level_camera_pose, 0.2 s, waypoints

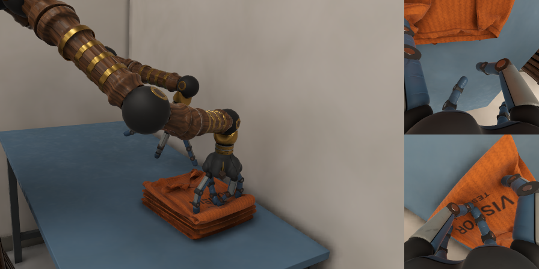R 102 606 1207, -1 100 0, -66 -1 75, 0, tips 0 -6 179, 96 2 179, 1 10 179, -95 3 179. L -128 529 1445, -34 94 3, -8 0 -100, 36, tips 0 28 178, 146 0 158, 0 -28 179, -143 0 161. Base. Camera 1489, 2 30 96, 100 -7 0
R525652552499600500434499575000t500500500i500500500m500500500r500500500 L468632611466594503492500400036t500500500i500500500m500500500r500500500 B500500500

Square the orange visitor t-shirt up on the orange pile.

R527652550500600500434500576000t500503499i499498500m500494497r500497500 L468632611466594503492501400036r496500496
